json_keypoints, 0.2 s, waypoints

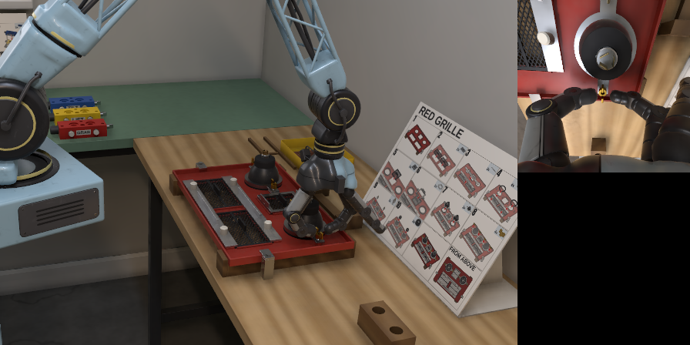R 604 -221 27, 0 0 -100, 95 -30 0, 20, tips 0 -23 158, 30 124 157, 0 20 160, -30 123 159. Camera -332 -1118 728, 59 70 -41, 78 -62 6
{"arm": {"points": [603.7, -220.4, 146.6, 584.9, -214.9, 26.5, 622.8, -226.7, 26.6], "thumb": [0.0, -22.8, 157.6], "index": [30.3, 124.2, 157.3], "middle": [0.0, 20.2, 159.9], "ring": [-30.3, 122.6, 158.9]}}

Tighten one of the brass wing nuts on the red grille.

{"arm": {"points": [601.7, -219.4, 167.9, 582.2, -213.7, 47.8, 621.6, -226.1, 47.9], "thumb": [0.0, -24.3, 157.7], "index": [30.3, 124.6, 156.8], "middle": [0.0, 22.3, 159.9], "ring": [-30.3, 124.7, 157.2]}}
